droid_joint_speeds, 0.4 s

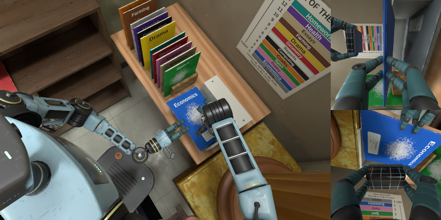R joints 120 49 -125 110 -94 62 151, 537 -201 1009, 34 -1 -94, 2 100 0, 68, tips 19 -42 132, 19 42 132, -19 42 132, -19 -42 132. L joints 26 1 -89 80 -67 -69 99, 456 -135 894, 96 -27 0, 0 0 -100, 0, tips 19 6 130, 19 -9 131, -19 -10 131, -19 6 129. Torso joints 725. Base. Camera 239 -181 1724, 25 18 -95, 65 -76 3

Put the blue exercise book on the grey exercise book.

[0.00, 0.00, 0.00, 0.00, 0.00, 0.00, 0.01, 0.53, 0.000, 0.000, 0.000, 0.000, 0.000, 0.000, 0.000, 0.000, 0.000, 0.000, 0.000, 0.000, -0.06, -0.12, 0.04, -0.32, 0.14, 0.18, 0.09, 1.00, 0.000, 0.000, 0.000, 0.000, 0.003, -0.003, 0.000, 0.000, 0.000, 0.000, 0.000, 0.000, 0.001, 0.000, 0.000, 0.000]
